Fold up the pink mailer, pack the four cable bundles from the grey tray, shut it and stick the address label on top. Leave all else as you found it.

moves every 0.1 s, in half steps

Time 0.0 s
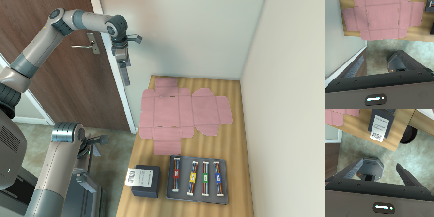C551 R427696332500600500507500400128e412642249 L447688455500600500507500400128e372634494

R499498499 L499498499
R499496499 L499496499
R499490499e501494501 L499490499e505494497
R499482499e501486501 L497480497e505484497
R497470497e501474501 L497470497e505472497
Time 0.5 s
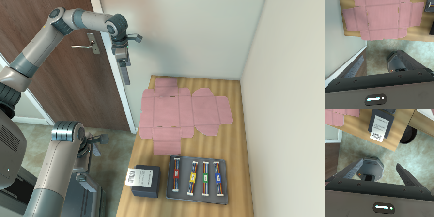C551 R427694332500600500507500400128e412641249 L447686455500600500507500400128e372634494

R497460497e501464501 L496458499e505462497
R497450497e501456501 L497448500e505452497
R499440499e501448501 L499438499e505446497
R497432500e500440503 L499430499e505440494
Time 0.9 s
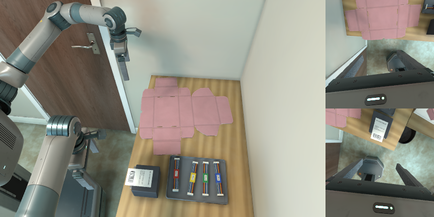C551 R427686332500600500507500400128e412634249 L447678455500600500508500400128e372627494

R497432500e500440503 L497430497e505440494
R497436500e500444503 L497434497e505442494
R497442497e501448501 L497442497e505446497
R499440499e501448501 L499442499e505446497
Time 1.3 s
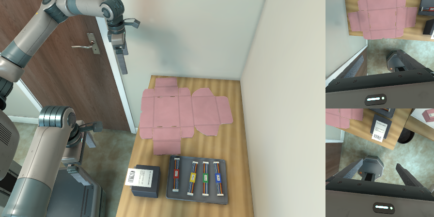C551 R427677332500600500507500400128e412624250 L447669455500600500508500400128e372617493

R497442497e501448501 L499444499e505446497
R499444499e501448501 L499444499e505446497
R497446497e501450501 L497444497e505448497
R499448499e501450501 L497444497e505448497
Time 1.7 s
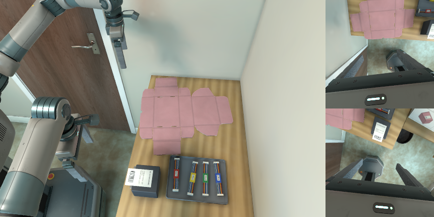C551 R427668332500600500507500400128e412616250 L447660455500600500508500400128e372609493

R497446497e501450501 L497446497e505448497
R499446499e501450501 L499446499e505448497
R497444497e501450501 L499444499e505448497
R499444499e501450501 L497444497e505448497
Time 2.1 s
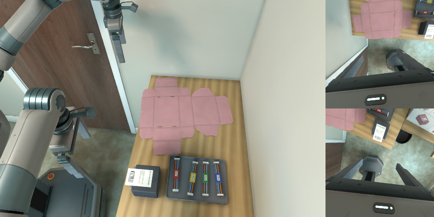C551 R427660332500600500507500400128e412608249 L447652455500600500508500400128e372601493

R497444497e501450501 L497442497e505448497
R499444499e501448501 L497444497e505448497
R497444497e501448501 L497444497e505448497
R499446499e501448501 L499444499e505448497
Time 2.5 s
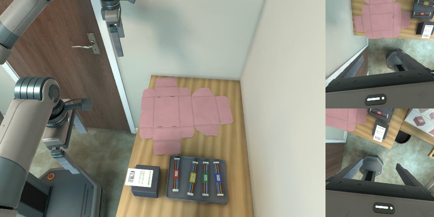C551 R427651332500600500507500400128e412599249 L447644455500600500508500400128e372592494

R497446497e501450501 L499444499e505448497
R499446499e503450503 L499444499e505448497
R497444497e503448503 L497442497e505446497
R497442500e503446503 L497440497e505444497
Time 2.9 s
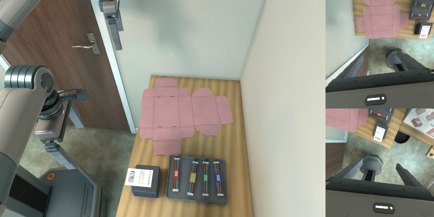C551 R427643332500600500507500400128e412591249 L447635455500600500508500400128e372584494

R496440499e503444503 L496440499e505442497
R496440499e501444501 L496440499e505442497
R497440497e501444501 L496440499e505442497
R499440499e501446501 L497438497e507442495
